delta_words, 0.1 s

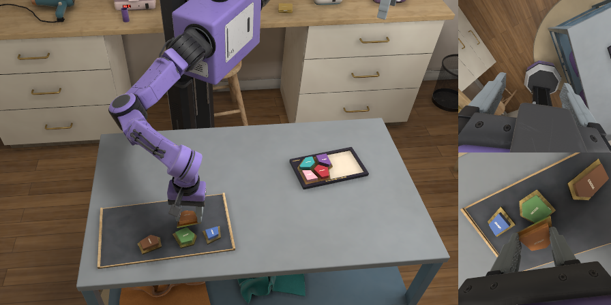R -109 1013 751, -1 100 0, -100 -1 6, 48. L 524 738 1396, 0 100 0, -51 0 -86, 94. Base. Camera 1078, 0 71 70, 100 0 0

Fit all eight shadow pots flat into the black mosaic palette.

R right 66 away 30 tipaway 0 close 8 L right 0 tipaway 0 B500500500
